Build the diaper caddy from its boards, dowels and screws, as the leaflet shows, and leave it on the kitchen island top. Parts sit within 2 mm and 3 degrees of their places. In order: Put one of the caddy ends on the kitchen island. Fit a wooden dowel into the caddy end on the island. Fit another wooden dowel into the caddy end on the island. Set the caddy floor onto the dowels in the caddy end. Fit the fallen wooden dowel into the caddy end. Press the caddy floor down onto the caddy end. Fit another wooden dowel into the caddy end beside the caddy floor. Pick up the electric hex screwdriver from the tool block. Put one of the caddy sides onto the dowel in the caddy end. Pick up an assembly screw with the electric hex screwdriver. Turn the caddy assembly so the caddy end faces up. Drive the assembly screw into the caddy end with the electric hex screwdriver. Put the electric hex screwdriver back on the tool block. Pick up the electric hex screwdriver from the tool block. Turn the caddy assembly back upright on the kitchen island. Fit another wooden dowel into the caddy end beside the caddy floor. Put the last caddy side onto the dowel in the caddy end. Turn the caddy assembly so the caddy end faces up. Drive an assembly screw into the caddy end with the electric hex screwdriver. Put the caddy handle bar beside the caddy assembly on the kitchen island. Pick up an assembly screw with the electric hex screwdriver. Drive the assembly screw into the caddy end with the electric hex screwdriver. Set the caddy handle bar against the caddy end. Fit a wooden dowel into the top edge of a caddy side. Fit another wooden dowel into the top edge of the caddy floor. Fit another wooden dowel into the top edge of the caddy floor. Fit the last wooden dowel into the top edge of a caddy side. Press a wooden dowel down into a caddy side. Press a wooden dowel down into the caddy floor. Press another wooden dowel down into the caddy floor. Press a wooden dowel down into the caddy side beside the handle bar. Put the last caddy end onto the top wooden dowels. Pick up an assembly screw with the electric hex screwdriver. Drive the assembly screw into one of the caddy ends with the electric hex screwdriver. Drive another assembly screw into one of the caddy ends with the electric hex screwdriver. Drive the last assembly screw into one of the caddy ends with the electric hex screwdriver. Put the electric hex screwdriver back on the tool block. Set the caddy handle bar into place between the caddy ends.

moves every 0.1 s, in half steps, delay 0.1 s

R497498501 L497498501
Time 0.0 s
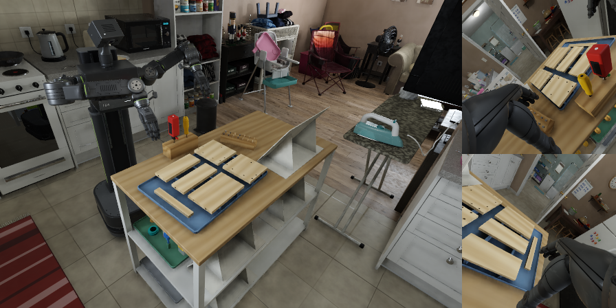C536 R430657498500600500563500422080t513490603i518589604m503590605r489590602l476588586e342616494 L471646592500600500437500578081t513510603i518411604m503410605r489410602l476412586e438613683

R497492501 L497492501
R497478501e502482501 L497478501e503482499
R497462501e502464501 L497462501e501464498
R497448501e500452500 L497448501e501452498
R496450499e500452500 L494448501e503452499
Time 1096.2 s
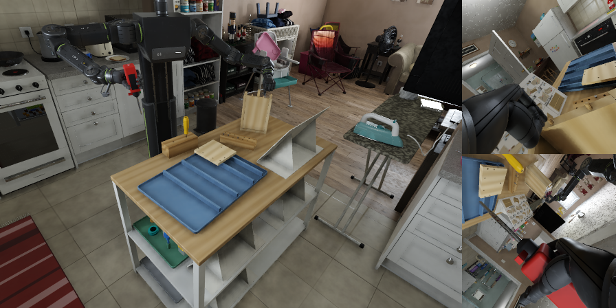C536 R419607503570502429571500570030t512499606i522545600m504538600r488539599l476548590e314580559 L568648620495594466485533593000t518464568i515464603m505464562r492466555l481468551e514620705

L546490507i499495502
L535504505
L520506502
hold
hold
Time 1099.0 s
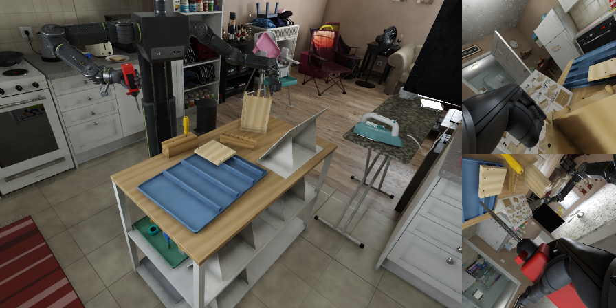C536 R417607504570501429571500570030t512499606i522545600m504538600r488539599l476548590e314580559 L576652621497593465486535593000t518463568i514459605m505464562r492466555l481468551e516621698

Li500502499
hold
hold
L503546499i500501500
L501548498i501504499
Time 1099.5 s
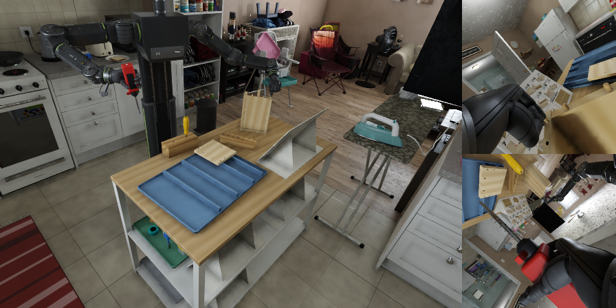C536 R417607504570501429571500570030t512499606i522545600m504538600r488539599l476548590e314580559 L576653621497593464486535593000t518463568i514458605m505464562r492466555l481468551e516622698

L501548498
Li501503499
L503546499i501504499
Li500505498
Li501507498
L501542498i500505498
L503518499
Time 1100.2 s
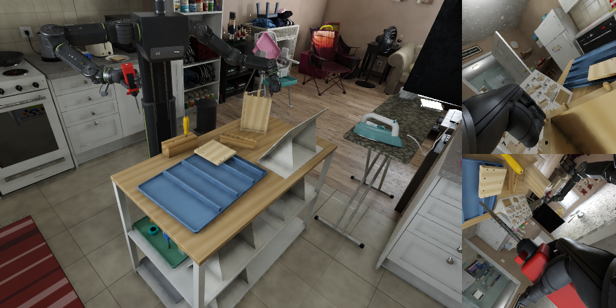C536 R417606504570501429571500570030t512499606i522545600m504538600r488539599l476548590e314580559 L576653621497593464486535593000t518463568i514458605m505464562r492466555l481468551e516622698

L502492501i501506498
L502470501e507476517
L500452500i501506498
L496438502i500501499
L492438504i500499500
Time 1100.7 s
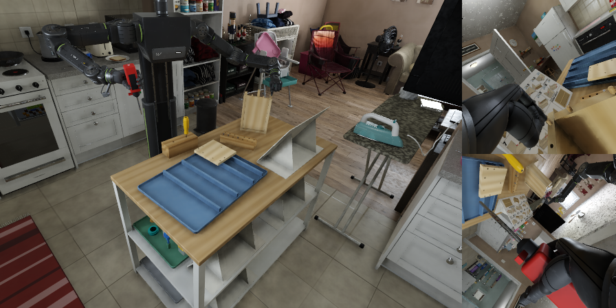C536 R420607503570502429571500570030t512499606i522545600m504538600r488539599l476548590e314580560 L577648620495594466485533593000t518463568i515463603m505464562r492466555l481468551e517618701

L495456504
Li499496502
hold
hold
Li500499500
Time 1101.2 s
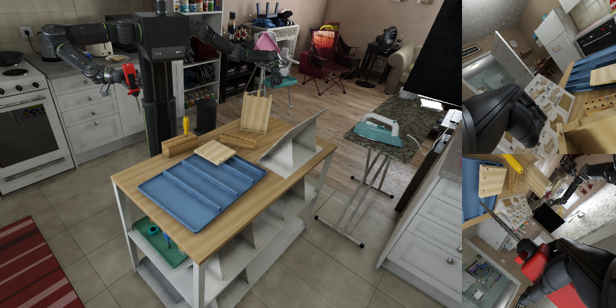C536 R419607504570502429571500570030t512499606i522545600m504538600r488539599l476548590e314580559 L576641620496594466486533593000t518463568i515461604m505464562r492466555l481468551e518616701

Li500499500
hold
Li500499501
hold
L499500502
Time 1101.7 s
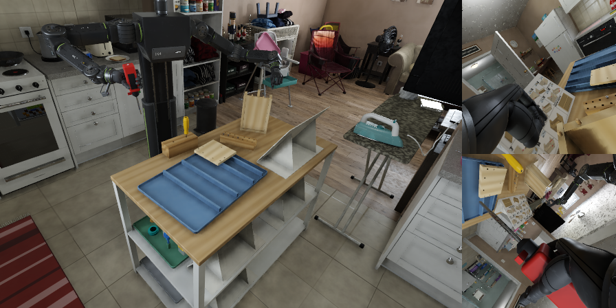C536 R419607504570502429571500570030t512499606i522545600m504538600r488539599l476548590e314580560 L576641621496594466486533593000t518463568i515461604m505464562r492466555l481468551e518616701

Li499498501
hold
Li500499500
hold
L495508497
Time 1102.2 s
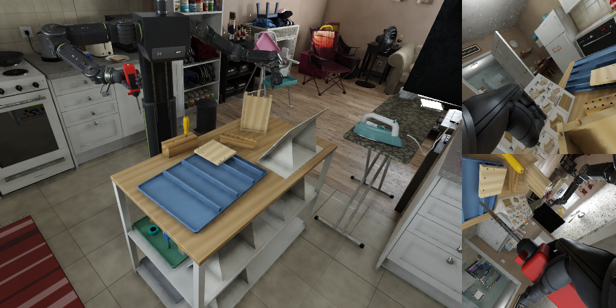C536 R419607504570502429571500570030t512499606i522545600m504538600r488539599l476548590e314580560 L576642621495594466486533593000t518463568i515461604m505464562r492466555l481468551e518616702

L490524483496496502500
L477534460489496505500i500499500
L456530430483498507500
L436524410481502506500i500499500
L422526402487504501500i500499500
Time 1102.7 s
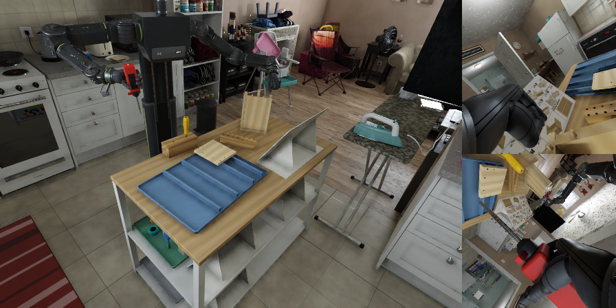C536 R419607504570502429571500570030t512499606i522545600m504538600r488539599l476548590e314580560 L570647610493591459483539590000t518463568i515462604m505464562r492466555l481468551e516622698

L417540406498504496500
L414554414508504491500i499500500
L414566421515502489500
L416574425518500488500i500499501
L416580428521498488500i500498501
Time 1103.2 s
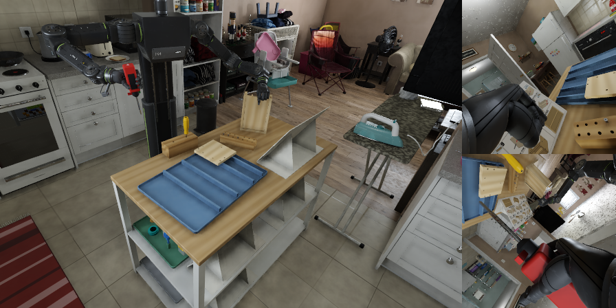C536 R419607504570502429572500570030t512499606i522545600m504538600r488539599l476548590e314580560 L552659591497593465487535593000t518463568i515462604m505464562r492466555l481468551e513629691

L418584429520498489500i500498501
L419584431516498491500
L420584433510500492500
L423584432
L422586434500502500500
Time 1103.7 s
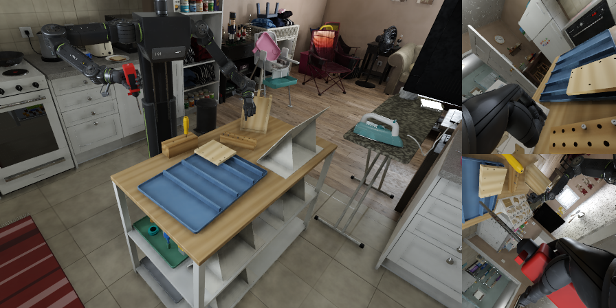C536 R419607504570502429572500570030t512499606i522545600m504538600r488539599l476548590e314580560 L535678576503597475488525596000t518463568i515460605m505464562r492466555l481468551e506639679

L423588435494502505500
L425590436490500510500
L429580441488498511500
L435560446489496509500
L446538455490498508500
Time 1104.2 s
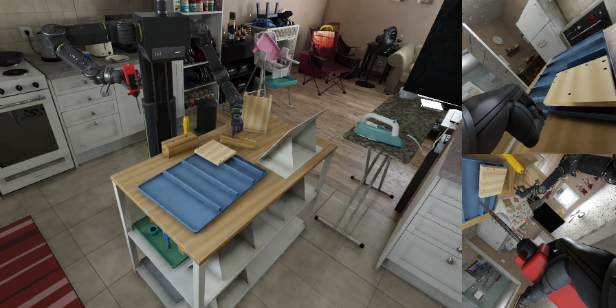C536 R418607503570502429572500570030t512499606i522545600m504538600r488539599l476548590e314580560 L519695562497595469486530594000t518463568i515460605m505464562r492466555l481468551e496646667

L458518466
L472506478494500501500
hold
hold
hold
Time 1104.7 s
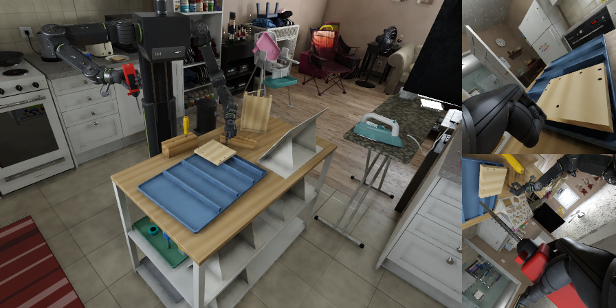C536 R418607504570502429571500570030t512499606i522545600m504538600r488539599l476548590e314580560 L513698557496594466486533593000t518463568i515460605m505464562r492466555l481468551e492648663

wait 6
L501506503
L502512501
L500522500
L500526500
L498528499
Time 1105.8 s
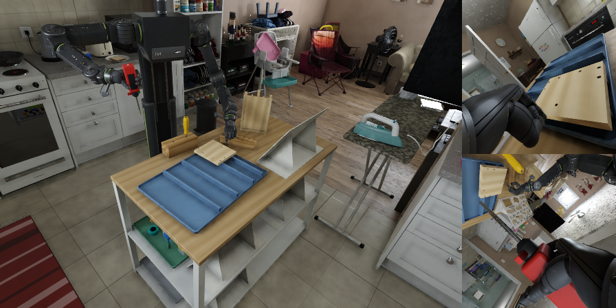C536 R418607504570502429571500570030t512499606i522545600m504538600r488539599l476548590e314580560 L514700556496594466486533593000t518463568i515460605m505464562r492466555l481468551e492648661

L495528497502500501500
L491518489
L484508481
L480500476
L480500476
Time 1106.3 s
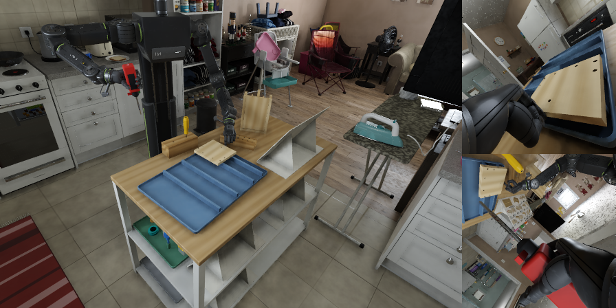C536 R418607504570502429571500570030t512499606i522545600m504538600r488539599l476548590e314580560 L512705554495594467486532593000t518463568i515461604m505464562r492466555l481468551e491648657

L483498479i499499500
L485498483
L489498488
L492498494
L495498497
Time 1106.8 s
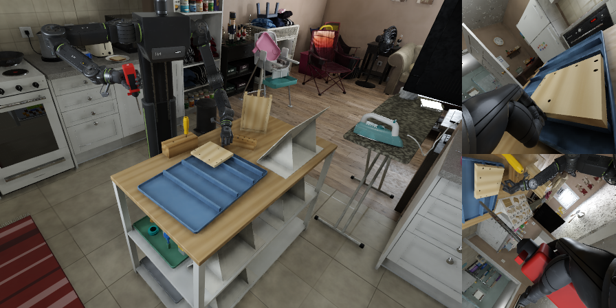C536 R418607503570502429571500570030t512499606i522545600m504538600r488539599l476548590e314580560 L508705549495594467485532594000t518463568i515462604m505464562r492466555l481468551e488648654

hold
Li499497501
L501498503
Li499497501
Li499496501
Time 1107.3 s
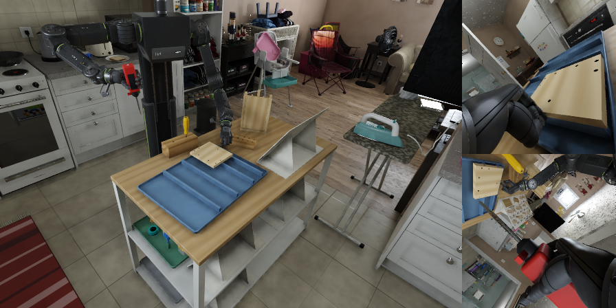C536 R418607504570502429571500570030t512499606i522545600m504538600r488539599l476548590e314580560 L508705549495594467486532594000t518463568i515461604m505464562r492466555l481468551e488648653

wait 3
Li500499500
hold
hold
L501482506i500499500
L504466508i500499500
L505456511i500499500
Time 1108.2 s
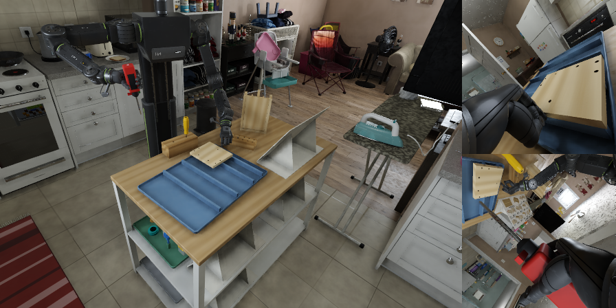C536 R418607503570502429571500570030t512499606i522545600m504538600r488539599l476548590e314580560 L508703549495594467486532594000t518463568i515462604m505464562r492466555l481468551e488649654

L506458509i500499500
L503474507i499498501
L502486504
Li499497501
Li500499500
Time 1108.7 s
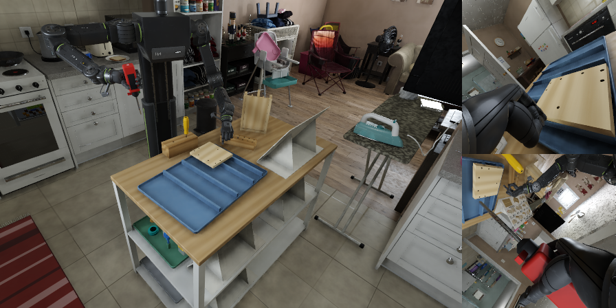C536 R418607503570502429571500570030t512499606i522545600m504538600r488539599l476548590e314580560 L509697550495594467485532594000t518463568i515461604m505464562r492466555l481468551e488649656

Li500499500
hold
Lt499499507i499491503m500500504r500501501
Lt498507524i499475504m500498517r500502512l501501504
Lt496527536i499460503m499481536r499493532l501499522
Lt496543529i502459499m498454538r497463545l498479539
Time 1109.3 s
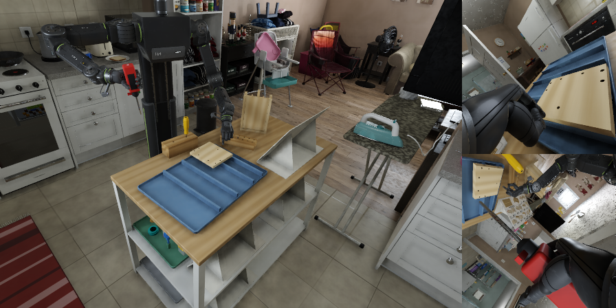C536 R418607504570502429571500570030t512499606i522545600m504538600r488539599l476548590e314580560 L509697550495594467485532594004t516468590i514443608m505462580r492468568l482469557e488649656

Lt497540514i504471497m499454526r497448536l494454534
Lt498526501i504483496m500464508r499454516l493448516
Lt499512498m500483500r500473501l498465499
Lr500488498l500483494
Lr500494499l501492496
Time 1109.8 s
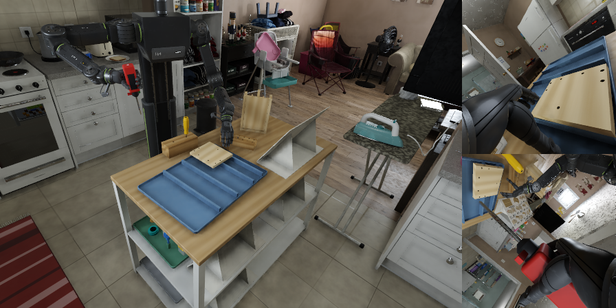C536 R418607504570502429571500570030t512499606i522545600m504538600r488539599l476548590e314580560 L509697550495594467486532594081t512510603i518412604m503412605r489413603l476417588e488649656

Li500499500l501496498
Lm500499500l500498499
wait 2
L509484518497492498500t500493501i500503501m500503500r500502500l500502501
L521468536495484494500t500487501i500508501m500509500r500508500l501506503
L536448561492474490500t500484501i500511501m500512500r500511500l501508504
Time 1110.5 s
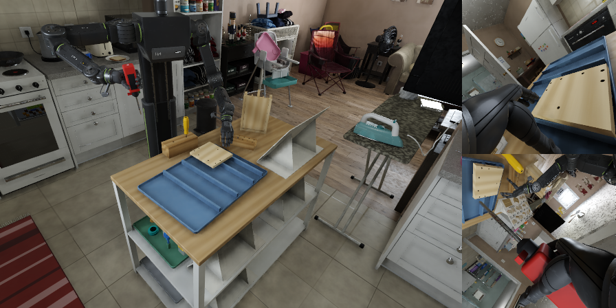C536 R418607503570502429571500570030t512499606i522545600m504538600r488539599l476548590e314580560 L509696551497594466484533593081t512507604i518412605m503412605r489412602l476413586e487650659

L549436577492464487500t500487500i500513500m500512500r500511500
L556428588490458486500t500494500i500511500m500512500r500511500l500506503e439518567
L560426593491456484500t500493500i500510500m500511500r500511500l500509502e447512566
L560424593490456483500t500493500i500501500m500501500r500507500l500508502e457506562
L560424593490456483500t500496500i500501500m500501500r500501500l500502500e463502557
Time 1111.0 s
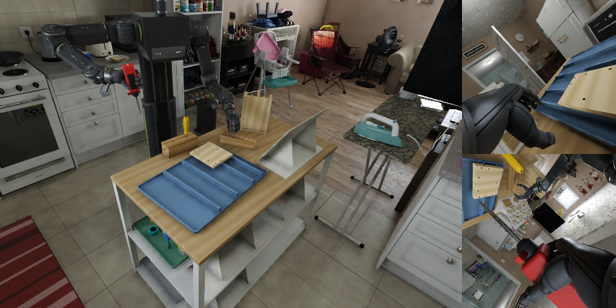C536 R418607504570501429571500570030t512499606i522545600m504538600r488539599l476548590e314580560 L520682567515591462464541584049t512491604i518430605m503430605r489429602l477426592e476653674

L559424590490456483500i500501500m500501500r500502500l500501500e467500550
L559424590490456483500t501496500i500505500m500504500l500503500e469498544
L559424590491456484500t500501500i499500500m500501500e475496539
L558424591491456484500t500496500i500502500m500501500l500502500e481494535
L559424590490458483500t500502500m500501500e482496529
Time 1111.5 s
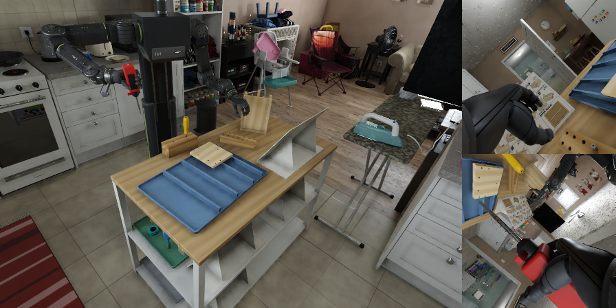C536 R418607504570501429571500570030t512499606i522545600m504538600r488539599l476548590e314580559 L534666586537585464445552566043t513487604i517431605m503431605r489432602l477430592e471652684

L559422590490458483500t500502500e486496524
L559424590490456483500e489498516
L558424589490456483500e488500506
L558424589490456483500e500498507
L561424588490456483500e503500499
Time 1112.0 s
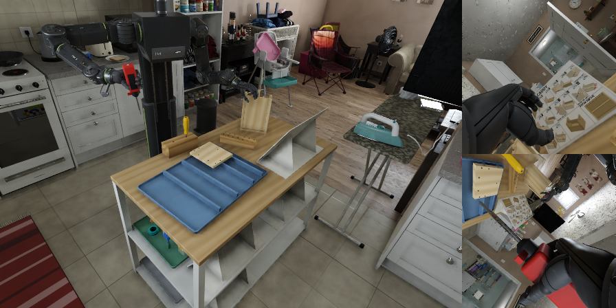C536 R418607504570502429571500570030t512499606i522545600m504538600r488539599l476548590e314580559 L547649604557578472435563542044t513489604i518433605m503432605r489432602l477430592e468652688

L561424588490456483500e504502491
L561424588489456485500e505504482
L559424590490456486500e516502480
L559426587491456484500e522502476
L549438573493462485500e522502476
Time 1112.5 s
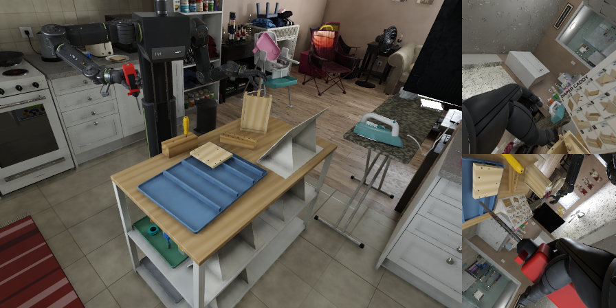C536 R418607504570502429571500570030t512499606i522545600m504538600r488539599l476548590e314580559 L560633623571569487433572516044t513489604i518433605m503432605r489432602l477430592e471652686

L537452555494472488500e517502475
L522472535
L511486520498492496500
hold
L499498504500498500500
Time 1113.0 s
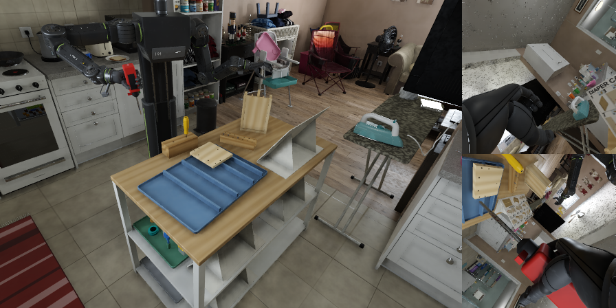C536 R418607504570502429571500570030t512499606i522545600m504538600r488539599l476548590e314580559 L566625632577564496436577503044t513489604i518433605m503432605r489432602l477430592e473652684

hold
hold
hold
B500497501
B501491502
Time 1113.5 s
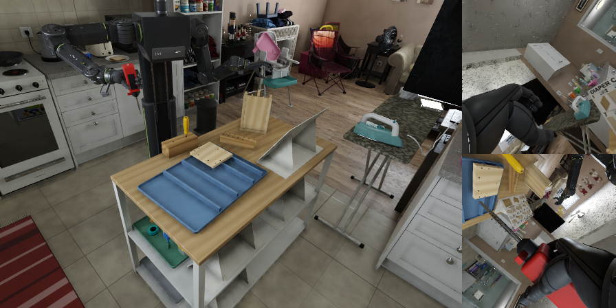C536 R419607504570502429571500570030t512499606i522545600m504538600r488539599l476548590e314580559 L566625632576564496436576503044t513489604i518433605m503432605r489432602l477430592e473652683

B502484504
B503478505
L495496497 B503472506
B504465508
B504460509
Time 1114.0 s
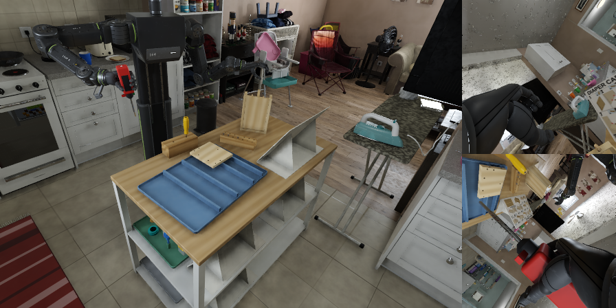C536 R412607496571502430570500571030t512499606i522545600m504538600r488539599l476548590e306580549 L558625627576564498436576502044t513489604i518433605m503432605r489432602l477430592e463652676

B505455510
B506450511
B507445513
B507442514
B507439514
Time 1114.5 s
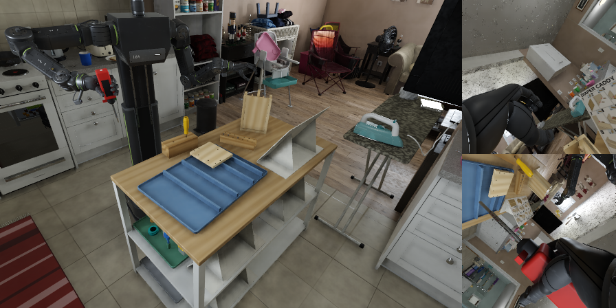C536 R399607478574502433567500574030t512499606i522545600m504538600r488539599l476548590e291580527 L538625615576564501436576499044t513489604i518433605m503432605r489432602l477430592e442652660

B508437514
B508435515
B508433516
B508432516
B508433516
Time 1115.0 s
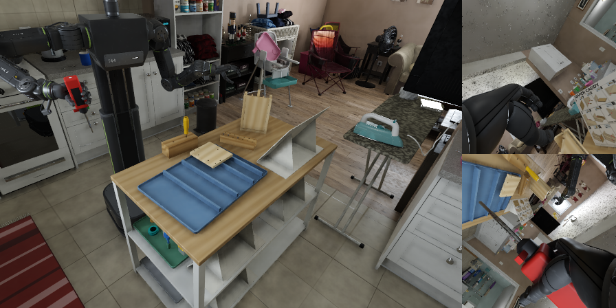C536 R383607454578502437563500578030t512499606i522545600m504538600r488539599l476548590e272580497 L514625599576564505436577496044t513489604i518433605m503432605r489432602l477430592e416652639

B508434515
B508435515
B508436514
B507439514
B507443513
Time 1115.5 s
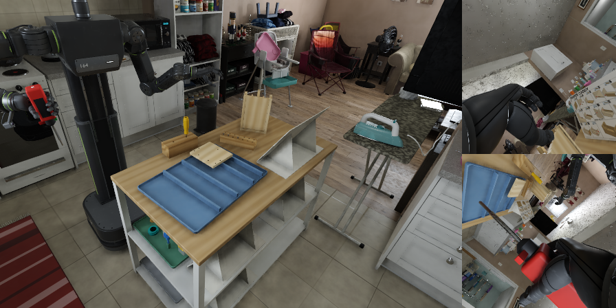C536 R368607430581502442558500581030t512499606i522545600m504538600r488539599l476548590e256580467 L492625582576564510436577492044t513489604i518433605m503432605r489432602l477430592e391652617

B506447513
B506451511
B505456510
B505461509
B504467508
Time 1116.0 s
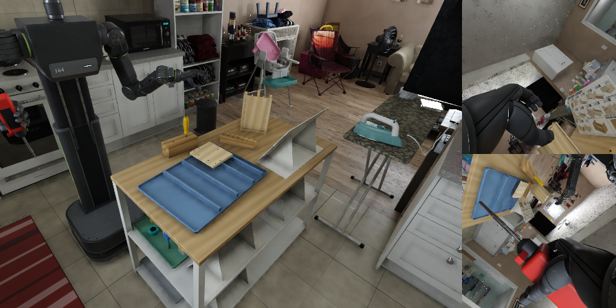C536 R358607412584502445555500584030t512499606i522545600m504538600r488539599l476548590e245580445 L476625569576564513437577490044t513489604i518433605m503432605r489432602l477430592e374652599

B503473506
B502479505
B501485504
B501492502
B500497502
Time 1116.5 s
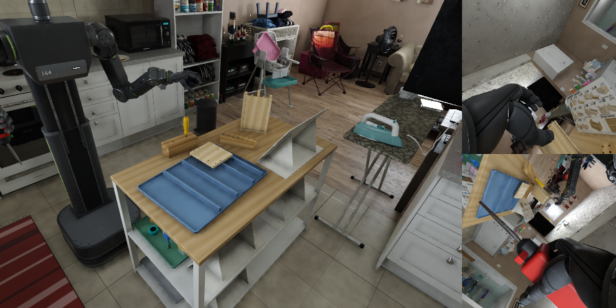C536 R354607405584502446554500584030t512499606i522545600m504538600r488539599l476548590e240580435 L469625563575564514437577489044t513489604i518433605m503432605r489432602l477430592e367652592

B500496506
B500492513
B501488520
B501483527
B500478534
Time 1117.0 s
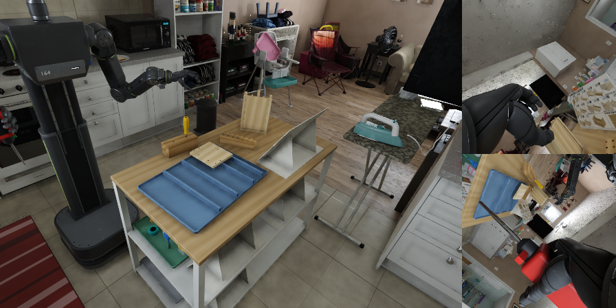C536 R360607404587502451549500587030t512499606i522545600m504538600r488539599l476548590e244580428 L466625569574564518437576485044t513489604i518433605m503432605r489432602l477430592e362652591

B500474541
B501471547
B502467553
B502463559
B502460564
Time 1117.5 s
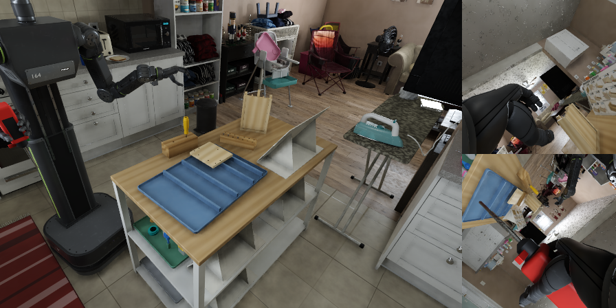C536 R374607403595502467533500595030t512499606i522545600m504538600r488539599l476548590e256580405 L449625584570564531441576474044t513489604i518433605m503432605r489432602l477430592e343652587

B503457568
B503455573
B503450579
B503448582
B504448582
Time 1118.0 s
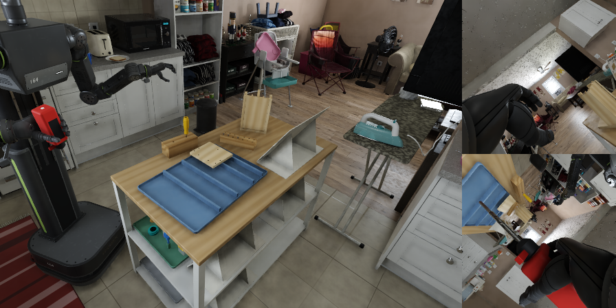C536 R399606407600502494506501600030t512499606i522545600m504538600r488539599l476548590e278580377 L423626601559565548450576459044t513489604i518433605m503432605r489432602l477430592e314652574

B504447584
B504447585
B505446587
B506446588
B506446588
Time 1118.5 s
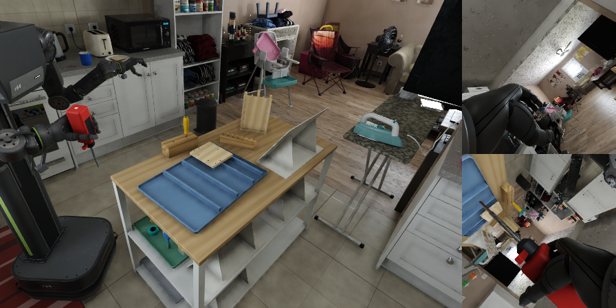C536 R422607416597502525475500597030t512499606i522545600m504538600r488539599l476548590e318580352 L385625608541565564465576446044t513489604i518433605m503432605r489432602l477430592e291652550

B505446587
B504446587
B503447584
B503450580
B503452577
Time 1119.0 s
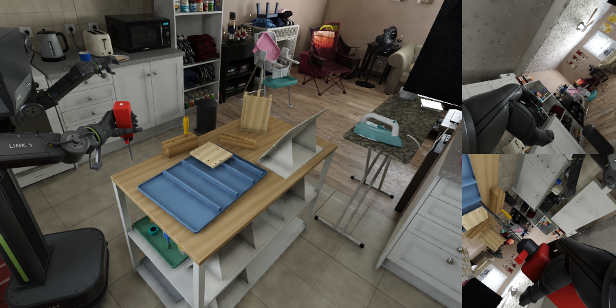C536 R441606432585501553447500585030t512499606i522545600m504538600r488539599l476548590e359580339 L347624603520564574483577438044t513489604i518433605m503432605r489432602l477430592e272652521

B503455574
B503457570
B503459565
L494504498 B502462560
B502465555
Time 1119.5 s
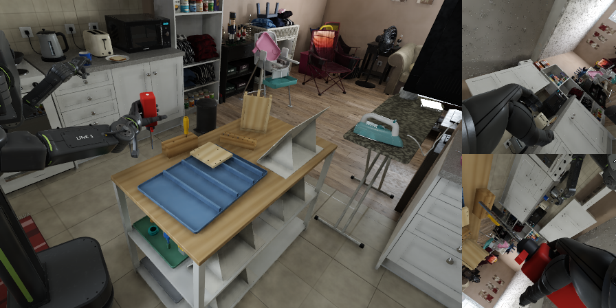C536 R453607450569502573427500569030t512499606i522545600m504538600r488539599l476548590e396580339 L320624592500564577499577436044t513489604i518433605m503432605r489432602l477430592e267652494

B501469549
B501473542
B501478536
B501482530
B500486523
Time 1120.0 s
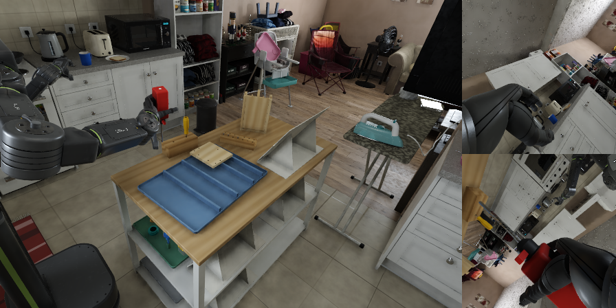C536 R458606462557501582418500557030t512499606i522545600m504538600r488539599l476548590e418580344 L304624583489564576509577436044t513489604i518433605m503432605r489432602l477430592e267652477

B500490515
B500495508
hold
hold
hold
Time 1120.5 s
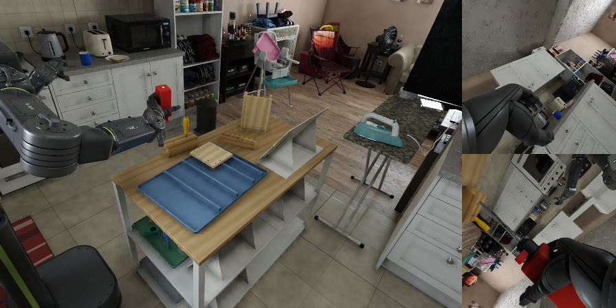C536 R458606464555501584416500555030t512499606i522545600m504538600r488539599l476548590e422580345 L301624581487564576511577437044t513489604i518433605m503432605r489432602l477430592e267652474

hold
hold
R494498498 L498498496500500500500
B500497500
L494500498 B500492500
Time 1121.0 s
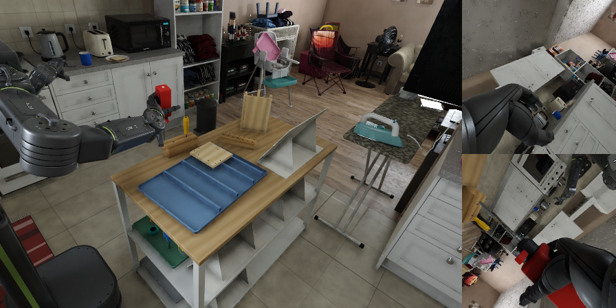C536 R458606465555501584416500555030t512499606i522545600m504538600r488539599l476548590e422580345 L301624580487564575510577437044t513489604i518433605m503432605r489432602l477430592e268652474

B500486500
B500480500
B501474500
B501469500
B501463500
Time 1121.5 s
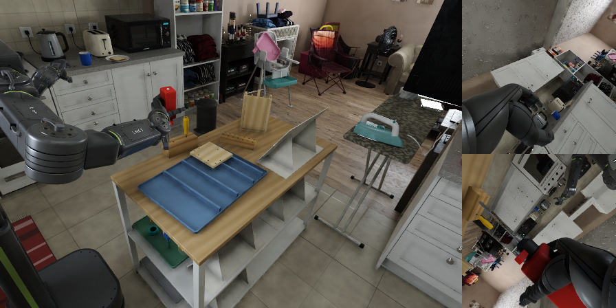C536 R466606457555501584416500555030t512499606i522545600m504538600r488539599l476548590e430580337 L309624573487564576510577437044t513489604i518433605m503432605r489432602l477430592e276652467

B501458500
B501454500
B501450500
B501446500
B501442500
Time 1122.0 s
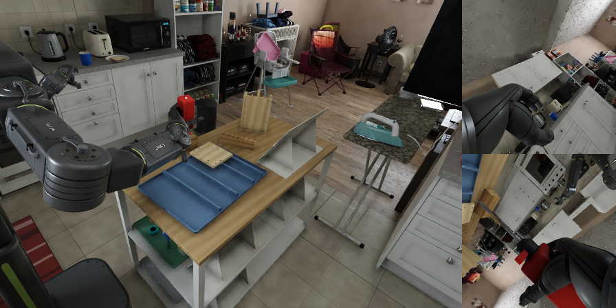C536 R484606441555501584416500555030t512499606i522545600m504538600r488539599l476548590e449580321 L328624557487564576510577437044t513489604i518433605m503432605r489432602l477430592e294652450

B501439500
B501437501
B502435501
B502433500
B501432500
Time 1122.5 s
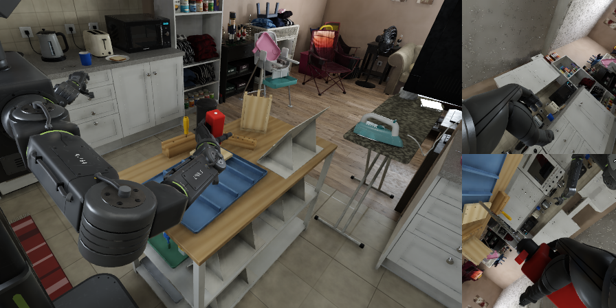C536 R510606416554501584416499554030t512499606i522545600m504538600r488539599l476548590e475580300 L353623532487564576510577437044t513489604i518433605m503432605r489432602l477430592e319652429

B501431500
B501432500
B501433500
B501434500
B501435500
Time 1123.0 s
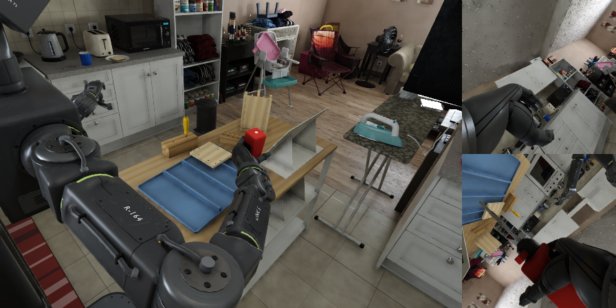C536 R536606396554502584416500554030t512499606i522545600m504538600r488539599l476548590e503580278 L379624512487564575511576436044t513489604i518433605m503432605r489432602l477430592e346651407

B501437500
B501440500
B501443500
B501446500
B501451500
